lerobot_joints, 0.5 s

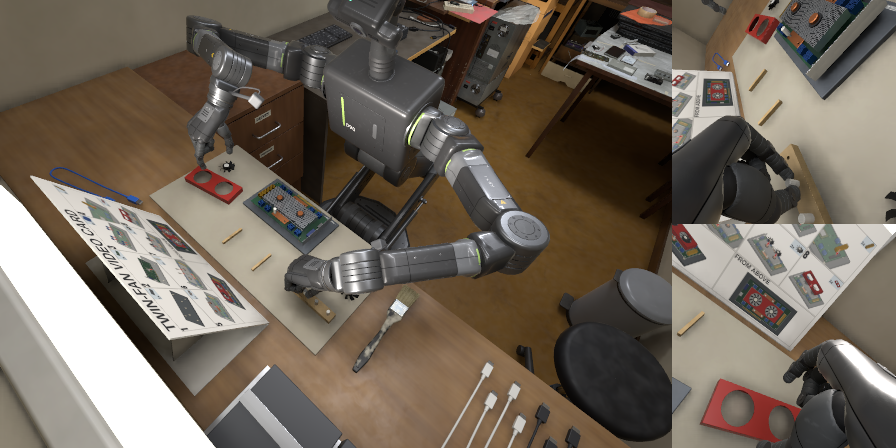R joints 116 57 -80 127 73 -89 69, 480 -195 920, 0 1 -100, 100 0 0, 44, tips 15 6 124, 15 87 125, 6 44 74, -10 40 66, -21 39 60. L joints 112 55 -97 93 120 -60 -63, 559 203 841, 21 0 -98, 0 100 0, 0, tips 15 -36 124, 16 -56 126, 6 -44 71, -10 -40 63, -22 -40 57. Torso joints 140. Base. Camera 786 416 1531, -48 -33 -81, -66 75 9
{"right_j1.pos": 115.5, "right_j2.pos": 57.1, "right_j3.pos": -80.2, "right_j4.pos": 127.2, "right_j5.pos": 72.6, "right_j6.pos": -88.6, "right_j7.pos": 69.3, "right_grip.pos": 46, "right_thumb_x.pos": 14.9, "right_thumb_y.pos": 6.5, "right_thumb_z.pos": 124.3, "right_index_x.pos": 14.6, "right_index_y.pos": 86.7, "right_index_z.pos": 125.5, "right_middle_x.pos": 6.2, "right_middle_y.pos": 43.7, "right_middle_z.pos": 74.1, "right_ring_x.pos": -9.7, "right_ring_y.pos": 40.3, "right_ring_z.pos": 66.2, "right_little_x.pos": -21.1, "right_little_y.pos": 39.0, "right_little_z.pos": 59.5, "left_j1.pos": 112.3, "left_j2.pos": 54.6, "left_j3.pos": -97.1, "left_j4.pos": 93.1, "left_j5.pos": 120.5, "left_j6.pos": -59.6, "left_j7.pos": -62.9, "left_grip.pos": 0, "left_thumb_x.pos": 15.2, "left_thumb_y.pos": -36.3, "left_thumb_z.pos": 124.1, "left_index_x.pos": 16.0, "left_index_y.pos": -56.3, "left_index_z.pos": 125.7, "left_middle_x.pos": 6.2, "left_middle_y.pos": -43.6, "left_middle_z.pos": 71.0, "left_ring_x.pos": -9.5, "left_ring_y.pos": -40.1, "left_ring_z.pos": 63.1, "left_little_x.pos": -21.6, "left_little_y.pos": -39.7, "left_little_z.pos": 57.2, "t1.pos": 140.2, "forward.pos": 0.0, "left.pos": 0.0, "turn_left.pos": 0.0}

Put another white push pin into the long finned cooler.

{"right_j1.pos": 115.6, "right_j2.pos": 57.1, "right_j3.pos": -80.2, "right_j4.pos": 127.2, "right_j5.pos": 72.6, "right_j6.pos": -88.6, "right_j7.pos": 69.3, "right_grip.pos": 45, "right_thumb_x.pos": 14.8, "right_thumb_y.pos": 6.6, "right_thumb_z.pos": 124.3, "right_index_x.pos": 14.7, "right_index_y.pos": 87.1, "right_index_z.pos": 125.5, "right_middle_x.pos": 6.2, "right_middle_y.pos": 43.7, "right_middle_z.pos": 74.2, "right_ring_x.pos": -9.7, "right_ring_y.pos": 40.3, "right_ring_z.pos": 66.2, "right_little_x.pos": -20.9, "right_little_y.pos": 38.9, "right_little_z.pos": 59.6, "left_j1.pos": 117.5, "left_j2.pos": 53.4, "left_j3.pos": -97.8, "left_j4.pos": 98.0, "left_j5.pos": 120.2, "left_j6.pos": -59.4, "left_j7.pos": -55.4, "left_grip.pos": 0, "left_thumb_x.pos": 15.2, "left_thumb_y.pos": -40.2, "left_thumb_z.pos": 123.2, "left_index_x.pos": 16.0, "left_index_y.pos": -52.7, "left_index_z.pos": 124.7, "left_middle_x.pos": 6.1, "left_middle_y.pos": -43.6, "left_middle_z.pos": 69.9, "left_ring_x.pos": -9.5, "left_ring_y.pos": -41.2, "left_ring_z.pos": 61.5, "left_little_x.pos": -21.5, "left_little_y.pos": -39.5, "left_little_z.pos": 56.4, "t1.pos": 139.9, "forward.pos": 0.0, "left.pos": -0.1, "turn_left.pos": 0.0}
